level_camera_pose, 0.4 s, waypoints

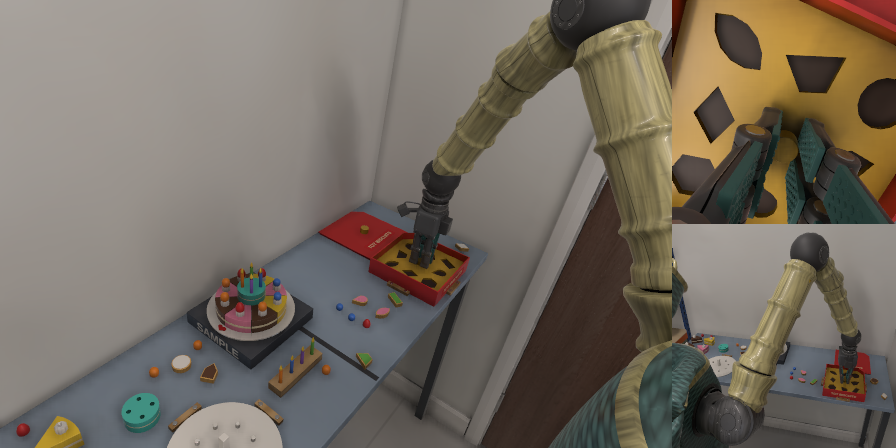R 288 666 929, 1 100 0, 52 0 85, 16. Base. Camera 714, 5 53 84, 100 -10 0
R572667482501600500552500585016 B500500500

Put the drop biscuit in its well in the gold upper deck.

R572667482501600501552499585032
